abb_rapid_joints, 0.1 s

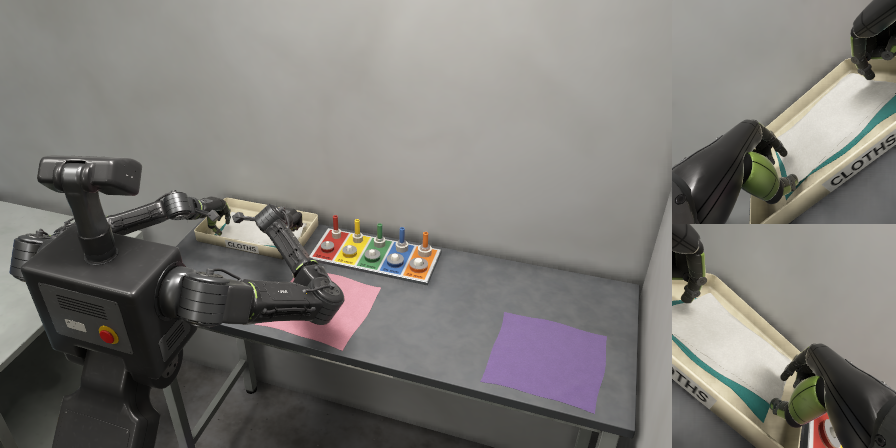R joints 53 31 -56 97 24 -67 46, 607 -114 41, 25 4 -97, 96 15 25, 17, tips 15 25 124, 15 69 125, 6 44 70, -10 41 63, -22 39 57. L joints 56 30 -62 100 21 -71 55, 594 90 42, 26 -4 -96, -96 11 -26, 17, tips 15 -24 124, 15 -69 125, 6 -43 70, -10 -40 63, -22 -39 57. Torso joints 389. Base. Camera -786 -870 1172, 76 32 -57, 36 -93 -5
T_ROB_R: MoveAbsJ [53.5,31.0,-55.9,97.2,24.0,-67.3,46.4], vmax, fine, tool0;
T_ROB_R: g_MoveTo 17.0;
T_ROB_R: Set_thumb [14.7,24.6,124.1];
T_ROB_R: Set_index [14.9,69.1,125.3];
T_ROB_R: Set_middle [6.4,44.2,69.9];
T_ROB_R: Set_ring [-10.0,41.1,63.3];
T_ROB_R: Set_little [-21.7,39.4,56.8];
T_ROB_L: MoveAbsJ [56.2,29.9,-62.0,99.9,20.7,-70.7,55.4], vmax, fine, tool0;
T_ROB_L: g_MoveTo 17.0;
T_ROB_L: Set_thumb [15.0,-24.2,124.1];
T_ROB_L: Set_index [14.8,-69.3,125.4];
T_ROB_L: Set_middle [6.5,-43.3,70.1];
T_ROB_L: Set_ring [-10.2,-40.5,62.6];
T_ROB_L: Set_little [-21.8,-39.5,57.2];
Set_torso [389.0];
Set_base [0.0,0.0,0.0];

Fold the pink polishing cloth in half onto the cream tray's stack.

T_ROB_R: MoveAbsJ [53.7,31.0,-55.8,97.0,24.2,-67.4,46.2], vmax, fine, tool0;
T_ROB_R: g_MoveTo 17.3;
T_ROB_R: Set_thumb [15.1,23.9,124.0];
T_ROB_R: Set_index [14.8,69.3,125.3];
T_ROB_R: Set_middle [6.4,44.2,71.5];
T_ROB_R: Set_ring [-10.0,41.0,64.6];
T_ROB_R: Set_little [-21.4,39.7,58.4];
T_ROB_L: MoveAbsJ [56.3,29.8,-61.9,99.6,20.8,-70.5,55.2], vmax, fine, tool0;
T_ROB_L: g_MoveTo 16.8;
T_ROB_L: Set_thumb [15.0,-23.9,123.9];
T_ROB_L: Set_index [14.7,-69.3,125.3];
T_ROB_L: Set_middle [6.5,-43.3,72.1];
T_ROB_L: Set_ring [-10.2,-40.4,64.2];
T_ROB_L: Set_little [-21.3,-39.7,58.7];
